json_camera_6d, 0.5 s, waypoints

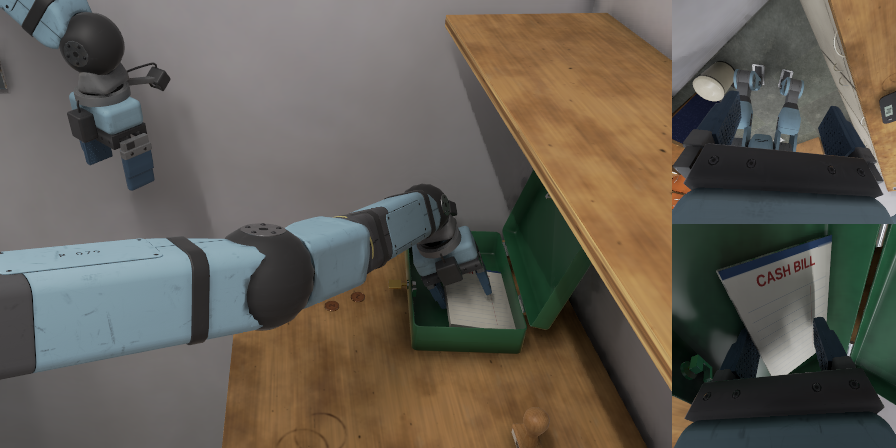R 208 107 1043, 44 75 50, 90 -34 -29, 65. L -307 -84 899, 0 82 57, 75 38 -54, 94. Camera 719, 1 -82 -57
{"right": {"position": [0.208, 0.107, 1.043], "rotation": [0.047, -0.574, 0.818, 0.895, -0.339, -0.289], "gripper": 0.065}, "left": {"position": [-0.307, -0.084, 0.899], "rotation": [0.664, -0.427, 0.614, 0.748, 0.384, -0.542], "gripper": 0.094}}

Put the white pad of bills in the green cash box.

{"right": {"position": [0.201, 0.110, 1.045], "rotation": [0.047, -0.575, 0.817, 0.952, -0.221, -0.211], "gripper": 0.064}, "left": {"position": [-0.307, -0.083, 0.899], "rotation": [0.664, -0.427, 0.614, 0.748, 0.384, -0.542], "gripper": 0.094}}
